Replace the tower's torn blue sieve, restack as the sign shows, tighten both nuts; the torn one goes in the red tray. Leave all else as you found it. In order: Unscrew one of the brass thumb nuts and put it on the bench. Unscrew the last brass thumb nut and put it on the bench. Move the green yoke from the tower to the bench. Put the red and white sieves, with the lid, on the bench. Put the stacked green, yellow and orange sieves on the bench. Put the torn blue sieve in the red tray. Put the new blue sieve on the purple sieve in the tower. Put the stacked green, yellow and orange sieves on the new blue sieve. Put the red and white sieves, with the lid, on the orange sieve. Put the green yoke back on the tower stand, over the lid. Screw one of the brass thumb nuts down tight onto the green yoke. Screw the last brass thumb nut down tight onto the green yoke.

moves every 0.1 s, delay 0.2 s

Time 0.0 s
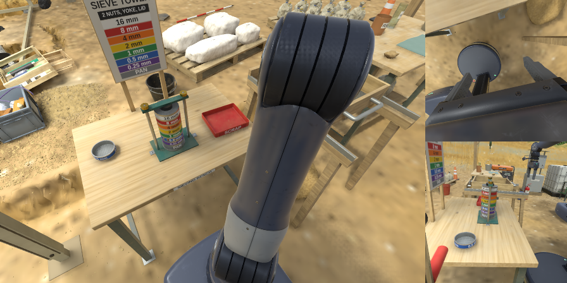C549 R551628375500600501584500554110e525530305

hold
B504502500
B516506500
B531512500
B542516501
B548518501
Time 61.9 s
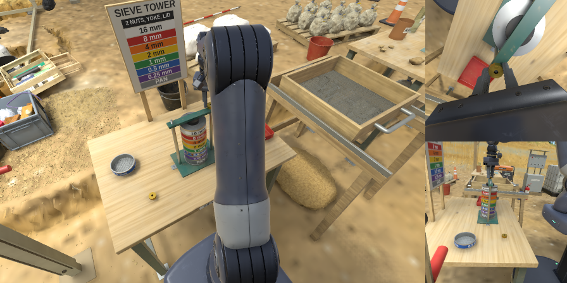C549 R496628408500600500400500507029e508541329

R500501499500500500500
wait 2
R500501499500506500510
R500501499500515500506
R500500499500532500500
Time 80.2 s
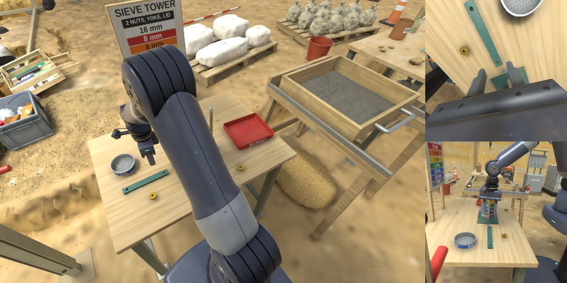C549 R441660375500600500465500594044e482545324

R521454512500508499540
R521454512500507499540
R521455512500507500538
R523455513500508500500
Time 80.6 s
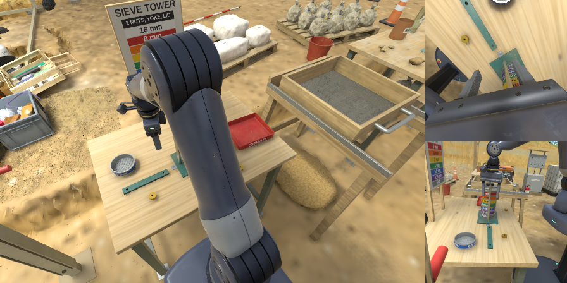C549 R450639380500600500476500597076e491538318

R530466516500508500500
R537480521500508500500
R541498524500508500500
R539514522500507499500
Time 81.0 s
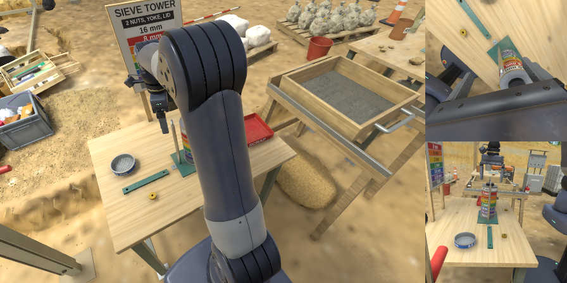C549 R462623387500600500487500599110e499535316

R533520518500506499500
R525518513500505500500
R513510507
hold
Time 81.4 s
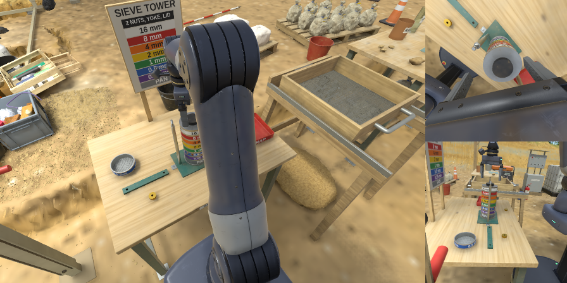C549 R477628396500600499498501600110e502538323

R500499499
hold
hold
hold
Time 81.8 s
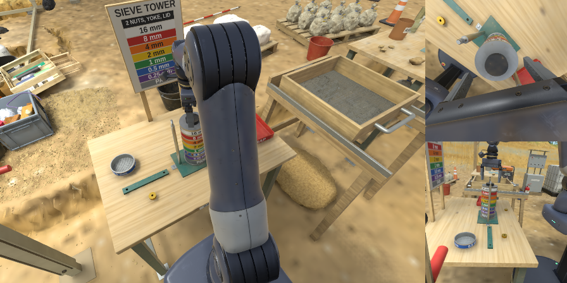C549 R479630397500600499499501600110e502538323

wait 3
R500511500
R501522500
R501526500
R501527499
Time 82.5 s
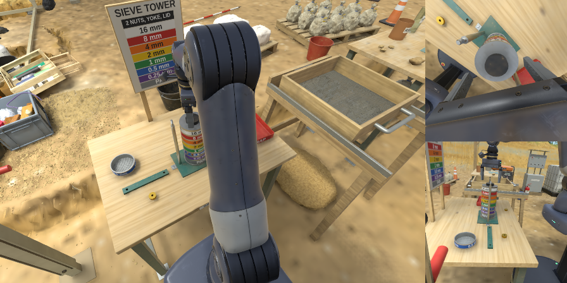C549 R479633397500600499499501600110e502539325

R500527499
R500524499
R501518499
R501511499
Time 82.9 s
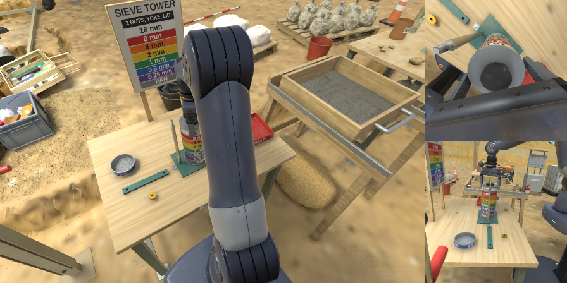C549 R479645397500600499499501600110e501542329

R501505499
hold
hold
R500499500501500500460
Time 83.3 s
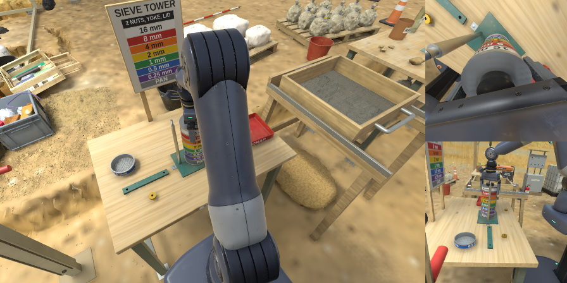C549 R479649397500600499499501600110e500543331

R500499500501500500460
R501499499500500500460
R501499499500500500460
R501499499500500500490
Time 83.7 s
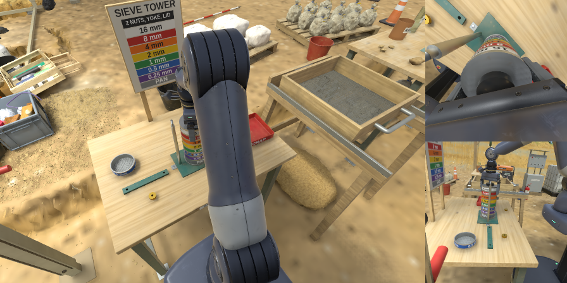C549 R479649398500600500499500600102e500543330

R500499499500500500490
R500499499500500500490
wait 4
R501491500
R502484497
R508483486
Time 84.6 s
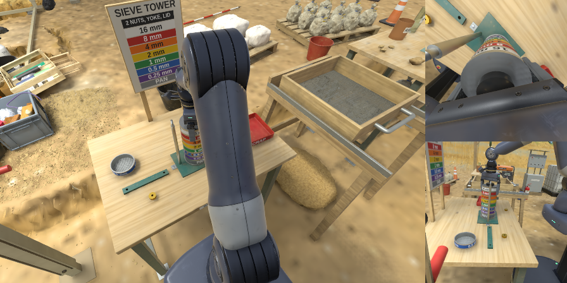C549 R479648397500600500499500600102e500543330

R516487472
R523492461
R526497457
R527507460
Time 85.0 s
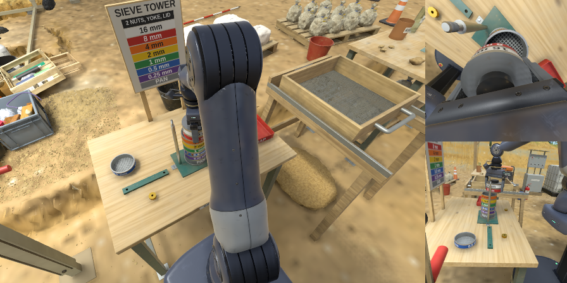C549 R485643387500600501499499600102e505536320

R525518466
R518533476
R509544487
R506551492
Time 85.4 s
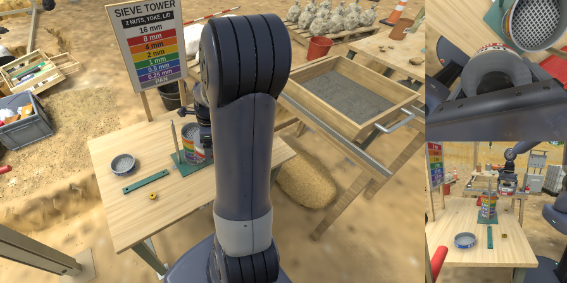C549 R495652373500600501499499600102e508533314

R505551493
R505550493
R505549493
R504543495
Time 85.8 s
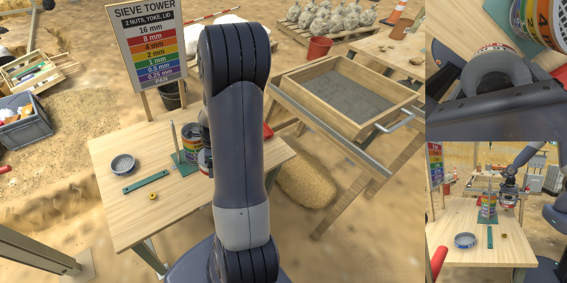C549 R498675370500600500499500600102e506542330

R503534496
R502522498
R501512499
R500505499
